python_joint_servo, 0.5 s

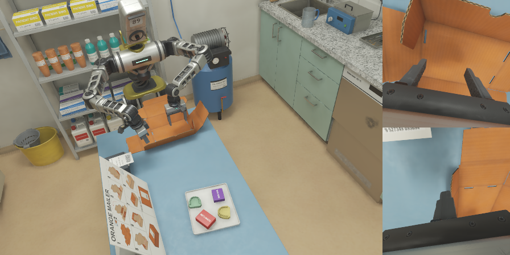R joints 87 25 -81 60 93 -90 -62, 571 -148 102, -2 18 -98, -99 -11 -1, 0. L joints 101 20 -109 89 -79 75 63, 464 60 66, 0 0 -100, -5 -100 0, 80. Torso joints 395. Base. Camera 1748 -256 1165, -72 22 -66, 38 92 -11
right.servo_j([1.510, 0.444, -1.416, 1.054, 1.619, -1.564, -1.080])
right.gripper.move(0.000)
left.servo_j([1.754, 0.354, -1.902, 1.557, -1.387, 1.309, 1.104])
left.gripper.move(0.080)
torso.move(0.395)
base.move(0.000, 0.000, 0.000)

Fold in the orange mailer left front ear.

right.servo_j([1.395, 0.498, -1.353, 1.005, 1.644, -1.442, -1.050])
left.servo_j([1.631, 0.302, -1.960, 1.485, -1.468, 1.210, 1.105])
torso.move(0.397)
